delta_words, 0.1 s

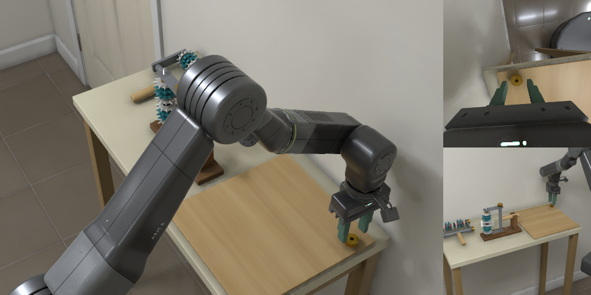R 266 1053 841, 0 100 0, -87 0 -49, 42. Camera 1102, 0 70 72, 100 0 0

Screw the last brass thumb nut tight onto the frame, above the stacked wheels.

R right 1 down 3
